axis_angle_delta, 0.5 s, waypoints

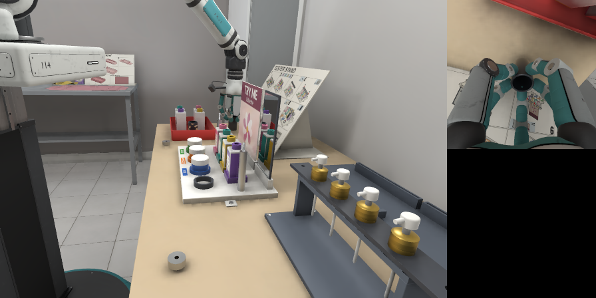R 542 458 63, 0 0 -100, 36 93 0, 30, tips 0 -22 146, 23 -7 146, 14 19 146, -13 18 147, -21 -6 146. Base. Camera 568 -597 299, -5 94 -33, 100 7 3

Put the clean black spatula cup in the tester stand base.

position: -3.9 -8.2 6.3; rotation: 0.02 -0.02 1.00 3.6; gripper: 1.5; thumb: 0.0 1.2 -0.6; index: -1.5 0.5 -0.7; middle: -0.9 -1.1 -0.7; ring: 1.0 -1.4 -0.8; little: 1.5 0.3 -0.8
base: 0.0 0.0 0.0
